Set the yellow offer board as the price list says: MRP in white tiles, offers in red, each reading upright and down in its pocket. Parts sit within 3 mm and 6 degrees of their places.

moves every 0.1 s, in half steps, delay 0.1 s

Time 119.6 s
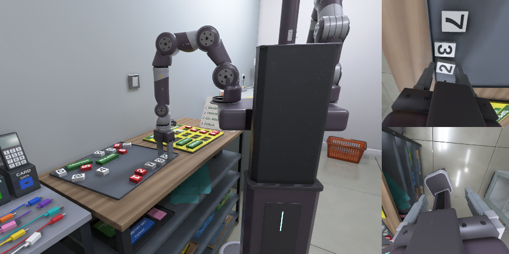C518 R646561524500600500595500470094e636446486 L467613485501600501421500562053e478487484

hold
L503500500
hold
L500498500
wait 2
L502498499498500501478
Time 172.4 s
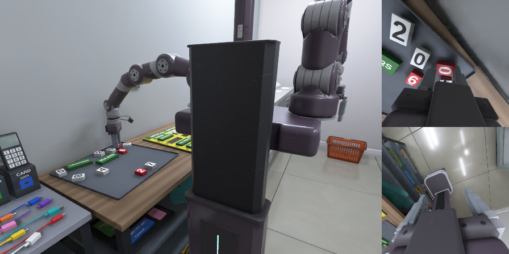C518 R633561457500600500572500431094e607446427 L395612525500600501493499600042e445514498

L532432512500522500500
L561428526500538500500
L583432536498548499500
L595442541498550499500
L603452545499552497500
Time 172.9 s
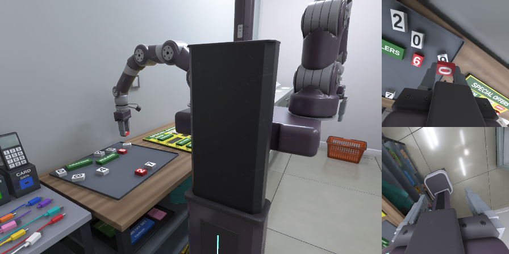C518 R633561457500600500572500431094e607446427 L411595532499600501527500596042e455492502

L606460546499552497500
L607470549501552498500
L610476548501554498500
L610480548499554497500
L610486548499552497500
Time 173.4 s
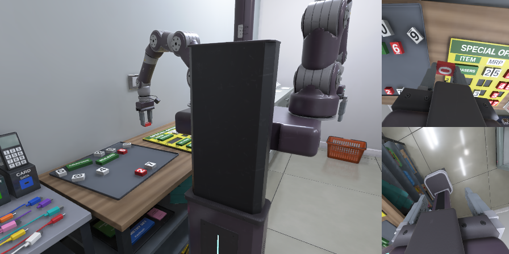C518 R633561457500600500572500431094e607446427 L440587546499600500570500572042e472480509

L612492549501552498500
L612496549501552498500
L612498549501552498500
L612504549501554498500
L612508549501554498500
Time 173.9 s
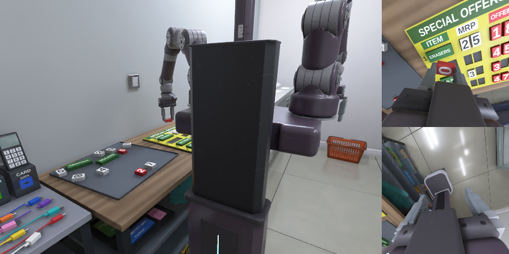C518 R633561457500600500572500431094e607446427 L470587559500600500595500530042e488477518

L612512549501552498500
L610516548501552498500
L610520548501552498500
L608526547501552498500
L606530546503554499500
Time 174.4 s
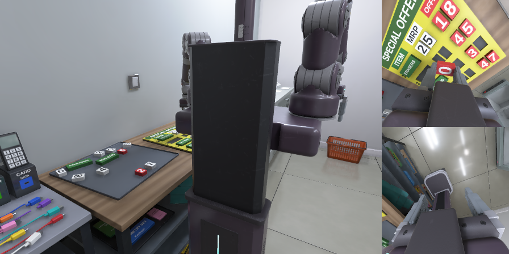C518 R633561457500600500572500431094e607446427 L499592573500600499598500481042e505484527

L605540545503554499500
L597546542501550498500
L574550530501540498500
L550548520503526499500
L526532509503514499500
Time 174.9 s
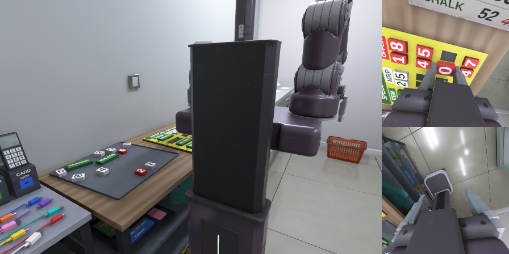C518 R633561457500600500572500431094e607446427 L521605583500600499583500445042e518499534

L508514501
L501504498
hold
hold
hold
hold
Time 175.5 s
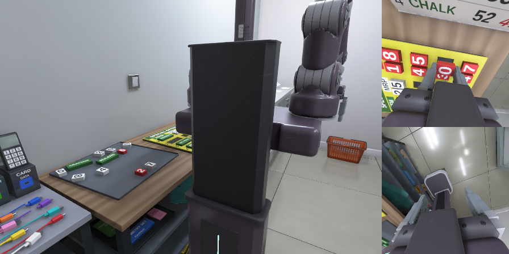C518 R633561457500600500572500431094e607446427 L522607584500600500582500443042e519501534

hold
L497496497
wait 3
L501498498
hold
hold
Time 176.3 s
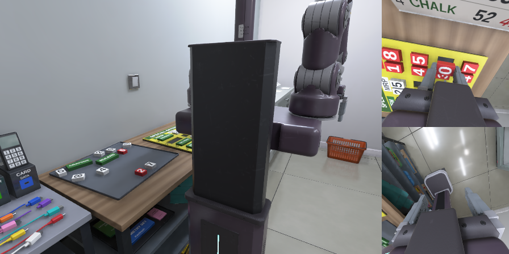C518 R633561457500600500572500431094e607446427 L522607584500600500582500443042e518501534

L501500498
L500504500
L500506500
L501508498
L499510497
L499510497
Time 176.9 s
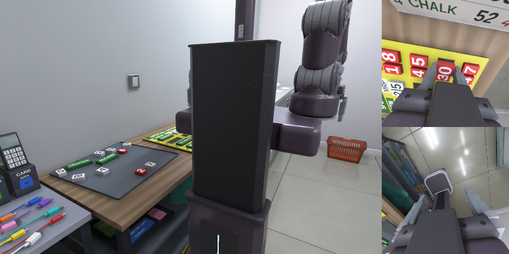C518 R633561457500600500572500431094e607446427 L522609584500600500582500443042e519503535

L501508498
L501508498
L499508497
L499510497
L501510498
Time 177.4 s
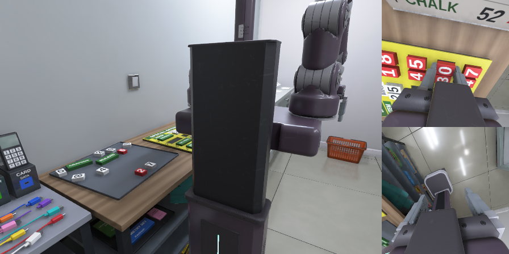C518 R633561457500600500572500431094e607446427 L522612584500600500582500443042e518506535

L501508498
L499508497
L501498498
hold
hold
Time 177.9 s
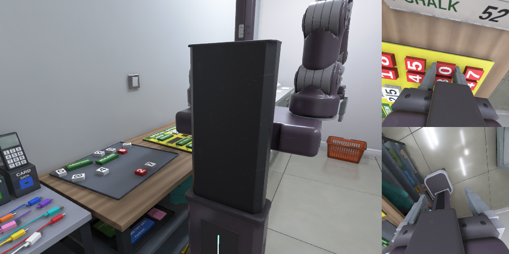C518 R633561457500600500572500431094e607446427 L522613584500600500582500443042e519507535

L499498497
hold
hold
L499498497500500500511
hold
hold
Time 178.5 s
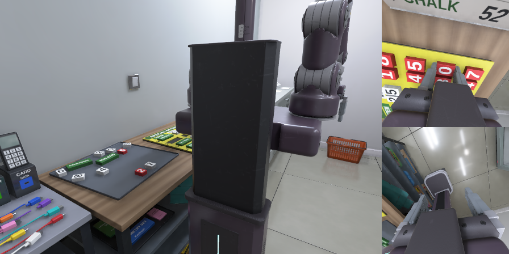C518 R633561457500600500572500431094e607446427 L522613584500600500582500443053e519507535

hold
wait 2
L497470497500498500500
L490444493500494500500
L460434481502488501500
L428438464500484500500
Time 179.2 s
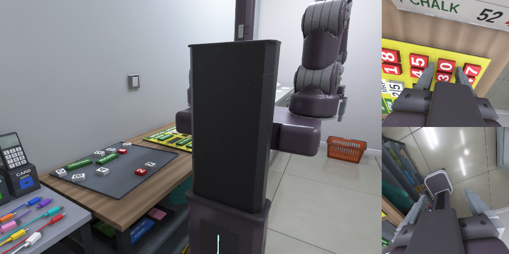C518 R633561457500600500572500431094e607446427 L520606583500600500584500445053e516497533

L405450452500480500500
L390464446500478500500
L385474444497478501500
L385480444497478501500
L385484444499478502500
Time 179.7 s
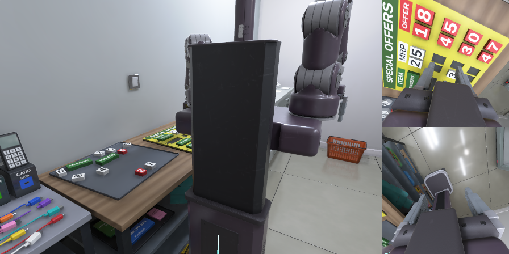C518 R633561457500600500572500431094e607446427 L492596570501600500593499462053e499484525

L386488442499478502500
L384490441499478502500
L384492441499478502500
L383494443499478502500
L383496443499478502500
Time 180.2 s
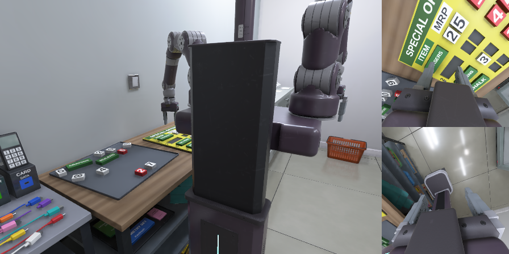C518 R633561457500600500572500431094e607446427 L461593554501600501598499483053e480481516

L383498443499478502500
L383500443499478502500
L383504443499478502500
L386508442499478502500
L385516444499478502500
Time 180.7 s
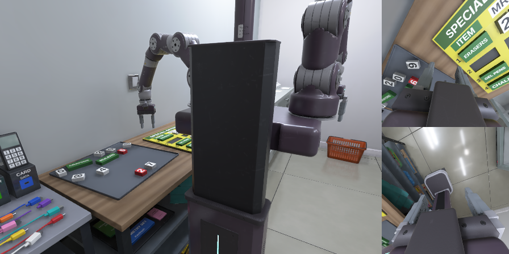C518 R633561457500600500572500431094e607446427 L430594539501600500600499503053e462486506

L390526446499478502500
L416538457499482502500
L445542472501488503500
L473530486
L492514494
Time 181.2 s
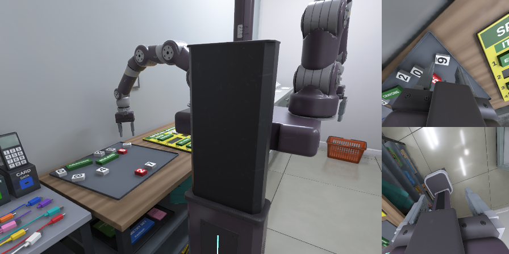C518 R633561457500600500572500431094e607446427 L408603528501600501598499519053e451499501

L499504497
L501500498499500502500
hold
hold
hold
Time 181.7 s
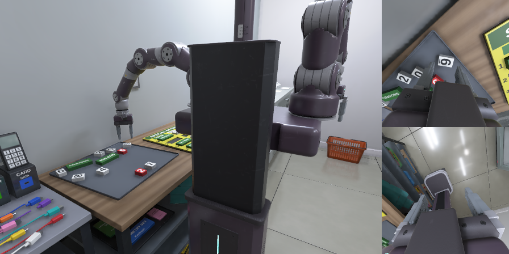C518 R633561457500600500572500431094e607446427 L407604528500600500598500519053e451500501

hold
L504498502
hold
L503498499
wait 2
L503518499
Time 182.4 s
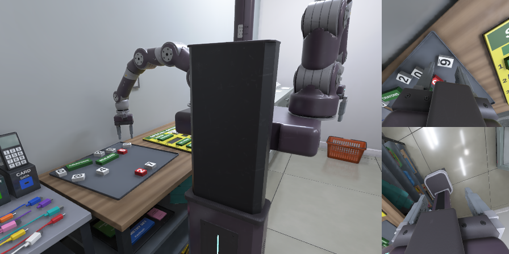C518 R633561457500600500572500431094e607446427 L407604528500600500598500519053e451499501

L504538500
L502542501
L500534500
L503522499
L503510499
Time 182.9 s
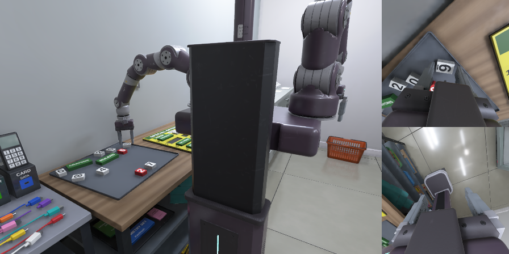C518 R633561457500600500572500431094e607446427 L408613528501600500598499519053e449507502

hold
hold
hold
hold
L501498498500500500478
hold
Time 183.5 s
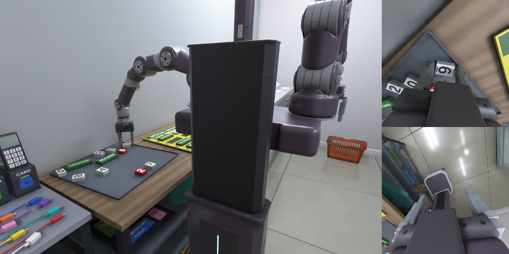C518 R633561457500600500572500431094e607446427 L408614528500600500598500519052e449508502

hold
hold
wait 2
L503472499500496500500
L506444501500490500500
L528428510500466500500
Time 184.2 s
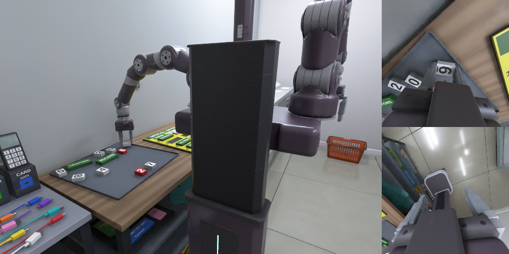C518 R633561457500600500572500431094e607446427 L408609528500600500597500522042e450503502

L554426521500438500500
L581438535498424499500
L599456543499418497500
L606472548499416497500
L610482548499416497500
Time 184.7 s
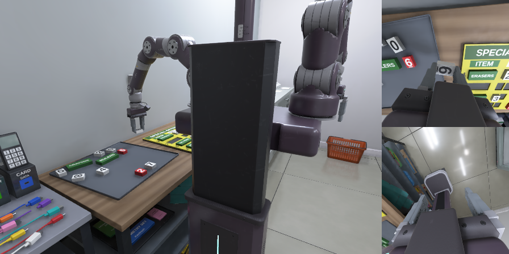C518 R633561457500600500572500431094e607446427 L429594538499600500561501579042e464486507

L612488549501416498500
L613492547501416498500
L613498547501416498500
L610502548501416498500
L610508548501416498500
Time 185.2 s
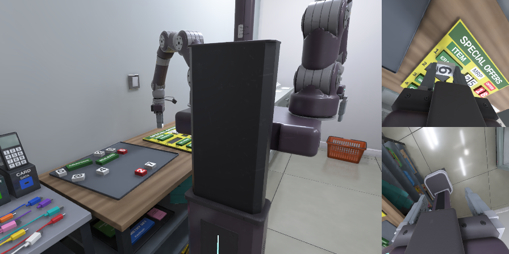C518 R633561457500600500572500431094e607446427 L458593552499600499487501599042e481481516

L611514546501416498500
L609526545501416498500
L600538541501418498500
L574548530503436499500
L547550518503458499500
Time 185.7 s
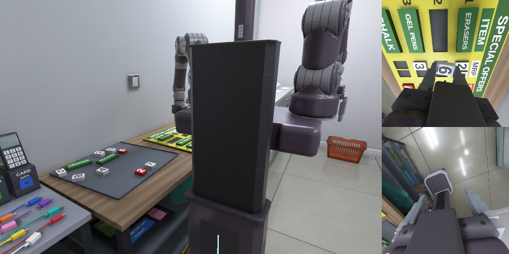C518 R633561457500600500572500431094e607446427 L484602564500600499424500565042e495488525

L524534506501478498500
L507516499
hold
L501500498
hold
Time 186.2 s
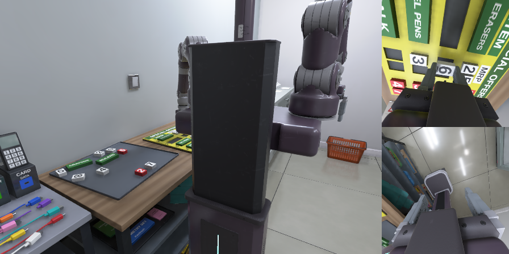C518 R633561457500600500572500431094e607446427 L487607565501600500418501557042e497492528

hold
hold
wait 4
L500496496
hold
hold
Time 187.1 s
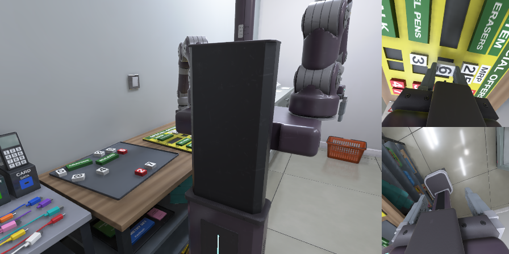C518 R633561457500600500572500431094e607446427 L487607565500600500418501557042e497492527

hold
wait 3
L501500498
L502504496
L502506496
L501508498
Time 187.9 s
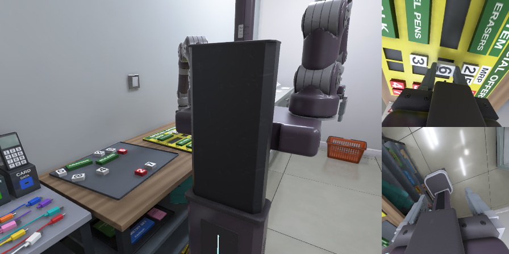C518 R633561457500600500572500431094e607446427 L487608565500600499418501557042e497493528

L501508498
L501508498
L501508498
L499508497
L500510496
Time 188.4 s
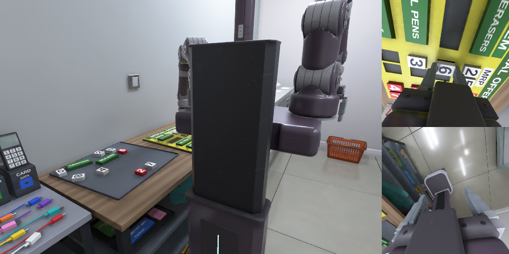C518 R633561457500600500572500431094e607446427 L487611565500600499418501557042e496495529

L502510496
L501508498
L501508498502500501500
L501508498
L501498498
